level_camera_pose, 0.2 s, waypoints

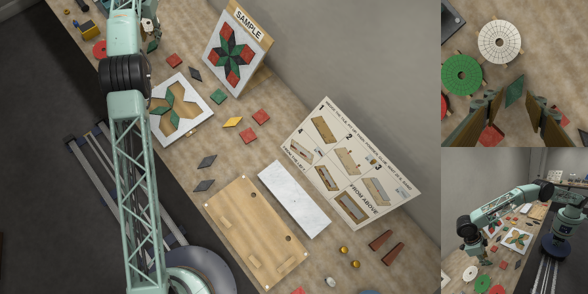R -317 1202 926, 0 100 -1, 98 0 -19, 50. Base. Camera 1272, -1 94 33, 100 1 0
R421801482500600499598500481050 B500500500

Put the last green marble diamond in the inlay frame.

R421804482500600500598500479050 B501500500
